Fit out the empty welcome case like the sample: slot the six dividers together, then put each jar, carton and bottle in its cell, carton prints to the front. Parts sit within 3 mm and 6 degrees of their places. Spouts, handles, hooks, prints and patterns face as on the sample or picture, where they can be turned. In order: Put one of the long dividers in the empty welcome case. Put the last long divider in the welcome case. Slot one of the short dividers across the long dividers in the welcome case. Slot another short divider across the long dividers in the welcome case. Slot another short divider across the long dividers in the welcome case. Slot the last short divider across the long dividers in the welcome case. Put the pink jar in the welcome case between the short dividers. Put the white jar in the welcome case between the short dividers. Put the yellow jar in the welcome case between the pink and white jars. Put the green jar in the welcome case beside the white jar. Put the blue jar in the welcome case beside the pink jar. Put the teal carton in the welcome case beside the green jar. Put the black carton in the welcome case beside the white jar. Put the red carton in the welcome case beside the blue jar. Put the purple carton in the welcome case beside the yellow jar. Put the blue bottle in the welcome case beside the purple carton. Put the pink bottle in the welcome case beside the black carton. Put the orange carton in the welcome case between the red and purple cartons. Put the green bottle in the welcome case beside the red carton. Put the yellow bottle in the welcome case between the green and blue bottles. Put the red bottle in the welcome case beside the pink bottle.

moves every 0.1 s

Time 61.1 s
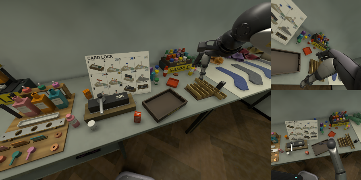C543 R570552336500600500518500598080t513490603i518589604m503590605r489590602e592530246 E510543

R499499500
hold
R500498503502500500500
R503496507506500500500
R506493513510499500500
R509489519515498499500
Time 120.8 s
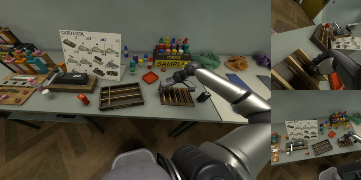C552 R546614336500600500400500506000t513533604i519544606m505544605r492533550e605570273 E487552

hold
hold
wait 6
R499491500
R498483500
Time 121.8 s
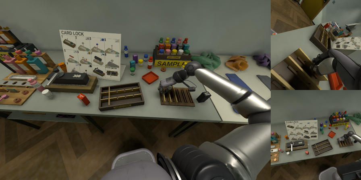C552 R546613336500600500400500506000t513533604i520544606m505544605r492532549e605570273 E487552

R492475499500499500500
R483472498500498500500
R465473497500496500500
R448477496500495500500
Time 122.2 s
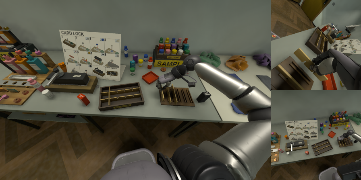C552 R540605336500600500400500504000t513533604i520544605m505544605r492532549e604567275 E487552

R434482496500494500500e478478533
R428486495500494500500e473479537
R425489495500493500500
R424491494500493500500
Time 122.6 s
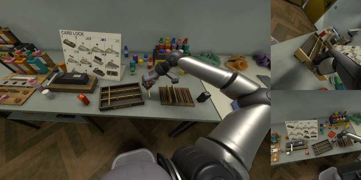C552 R518601335501600500400501497000t513533604i520544605m505544605r492532549e596560286 E487552

R424493494500493501500
R423493494500493501500
R423495494500493501500
R425498495500493500500e445487534
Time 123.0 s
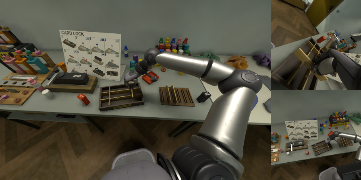C552 R495599333500600500401500489000t513533604i520544605m505544605r492532549e582553298 E487552

R430504494500493500500
R439509495500494501500
R458513496
R477513497501498501500
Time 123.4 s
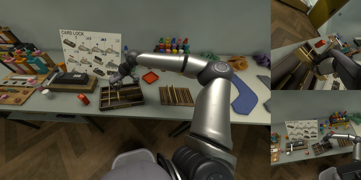C552 R477601332500600500401500483000t513533604i520544605m505544605r492532549e567551306 E487552

R491510498
hold
hold
hold
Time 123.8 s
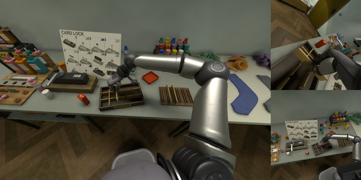C552 R476603332500600501402500483000t513533604i520544605m505544605r492532549e565552307 E487552

hold
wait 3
R499501499500501502500
R499503499499502504500
R499506499499502505500
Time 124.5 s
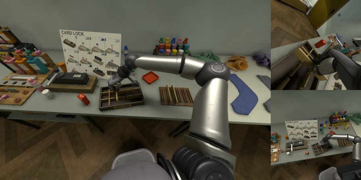C552 R476604332497600500401497484000t513533604i520544605m505544605r492532549e566552307 E487552

R499506500
R500507500
R499507500500501501500
R499507499
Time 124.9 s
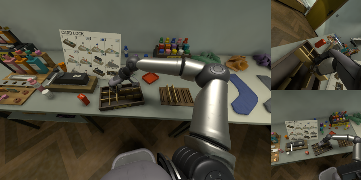C552 R476606332495600500401495485000t513533604i520544605m505544605r492532549e567554307 E487552

R499507499
R500507499
R500506499
R499505499
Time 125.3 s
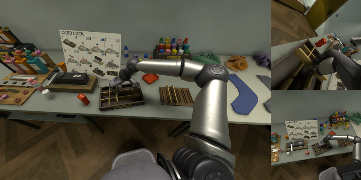C552 R476608332494600500401494485000t513533604i520544605m505544605r492532549e567555307 E487552

hold
R499501499
hold
hold
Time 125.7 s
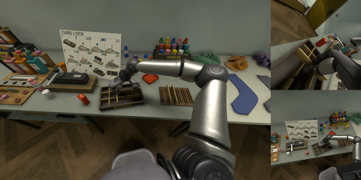C552 R476609332494600500401494485000t513533604i520544605m505544605r492532549e567555307 E487552

hold
R499501500
R499503500501500499500
R499505500
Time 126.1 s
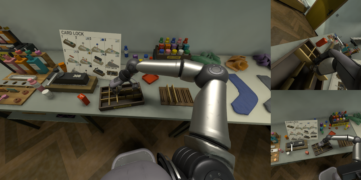C552 R476610332495600500401495485000t513533604i520544605m505544605r492532549e567555307 E487552

R499507499
R499507499
R499507499
R499507499
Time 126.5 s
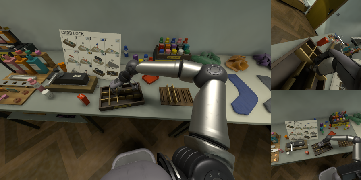C552 R476612332495600500401495485000t513533604i519543605m505544605r492532549e566555308 E487552

R499508499
R499508499
R499507499
R500506500
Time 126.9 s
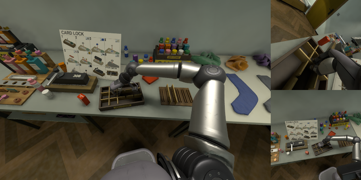C552 R476614332495600500401495485000t513533604i519543605m505544605r492532549e566556308 E487552

R499505500
hold
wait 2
Rt502514495i498492497m499494497
Rt499500500i500500501m500499500
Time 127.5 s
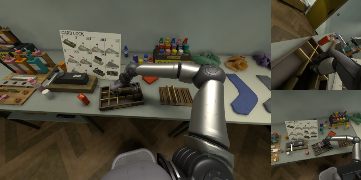C552 R475614332495600501401495485000t512533604i519544606m505544605r492532549e566557308 E487552

Rt500499500i500502500m500501500
R500503500t500498500i500503500m500503500
Rt500497499i500506500m500504499
Rt500494500i500509500m500507500r500500502
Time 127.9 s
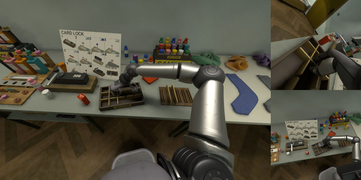C552 R476615332495600500401495485006t512529604i519548606m505548604r492532549e566557308 E487552

R499499499i500507499r500501504
Rm500504501r500501505
Rt501499500i500501500
Rr500501502
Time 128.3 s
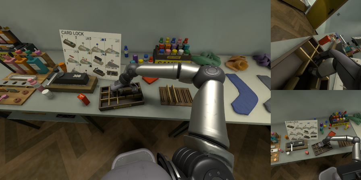C552 R476615332495600500401495485015t512525604i519554605m505553605r492533554e566557308 E487552

R499495499m500501500r500501501
R500486499r500501501
R505475499
R515464500500501500500e515491491
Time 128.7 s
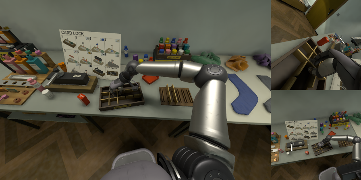C552 R476611332495600500401495485016t513525604i519554605m505554605r492534555e567556308 E487552

R530461501500502499500e527493485
R545465502499504499500e538495478
R558473502499505499500e544500473
R565481502499505499500e548506469
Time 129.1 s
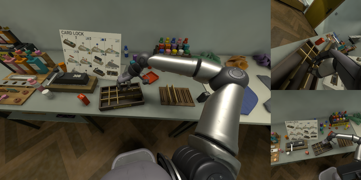C552 R490600333496600500401496489016t513525604i519554605m505554605r492534555e577554302 E487552

R568488501500505498500
R569493502500505498500
R570497502500505498500
R570499502499505498500
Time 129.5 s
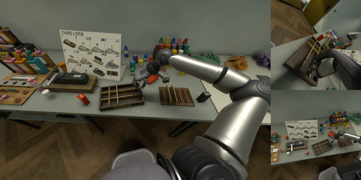C552 R512598334497600500400497495016t513525604i519554605m505554605r492534555e591557291 E487552

R570501502499505498500
R570502502499505498500
R570503503500505498500
R570505503500505498500
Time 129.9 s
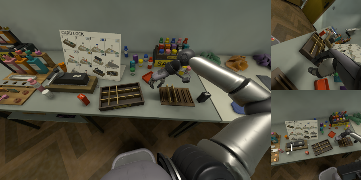C552 R535599335499600500400499500016t513525604i519554605m505554605r492534555e601563280 E487552

R566508502500505499500
R559512502499505499500
R545515501
R528515501
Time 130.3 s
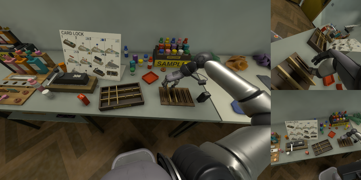C552 R552603336499600500400499505016t513525604i519554605m505554605r492534555e605569271 E487552

R513512500500501499500
hold
hold
R499501500
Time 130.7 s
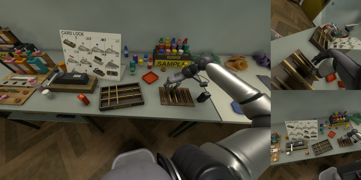C552 R555605335500600500400500506016t513525604i519554605m505554605r492534555e606571270 E487552

hold
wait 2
R500506499
R501513498
R501519498
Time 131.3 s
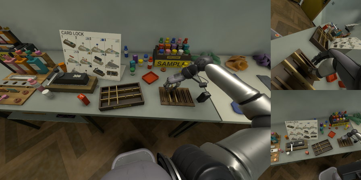C552 R555607335500600500400500506016t513525604i519554605m505554605r492534555e606571270 E487552

R500520498
R499517499
R499513499
R499508499
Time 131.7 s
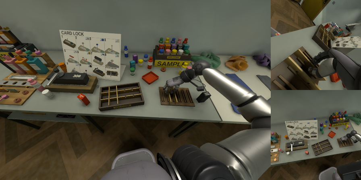C552 R555613335500600500400500506016t513525604i519554605m505554605r492534555e606572269 E487552

hold
hold
R499500500
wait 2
Rt500504500i500495500m500495500
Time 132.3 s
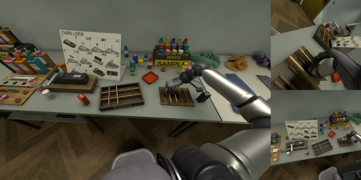C552 R555614335500600500400500506016t513525604i519554605m505554605r492534555e607572269 E487552

hold
Ri500494500m500495500
Rt500503500i500494500m500495500
Rt500503501i500494500m500495500
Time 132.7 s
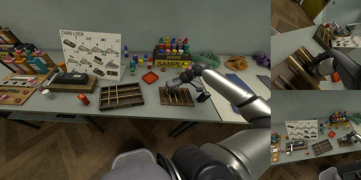C552 R555614335500600500400500506005t513529604i520547606m505548605r492534555e606572269 E487552

Rt500503501i500494500m500495500
Rt500504500i500498499m500496500
Rt500507497i499495498m500497498
Rt502518492i498491496m499493495r500500498
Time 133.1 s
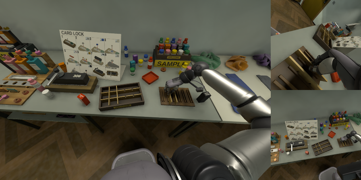C552 R555614335500600500400500506001t513530605i520543606m505544606r492534555e607572269 E487552

R500500500t503528486i497488494m499489493
Rt504530484i496487493r500500497
hold
Rt503529485r500500498
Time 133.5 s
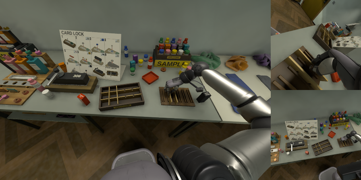C552 R555614335500600500400500506000t513532604i522542605m504543604r492534552e607572269 E487552

Rt503528486r500500498
Rt503527486r500500498
hold
Ri494486493r500500498
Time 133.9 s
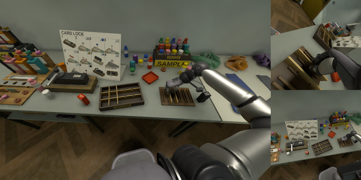C552 R555614335500600500400500506000t513532604i522542605m504543604r492534550e607572269 E487552

Rr500498499
hold
Rm500489493
hold
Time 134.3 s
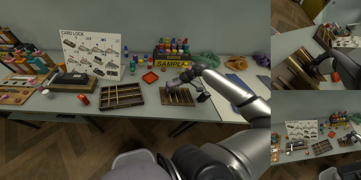C552 R555614335500600500400500506000t513533604i518543605m505543605r492532549e606572269 E487552

hold
hold
hold
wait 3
R499491499
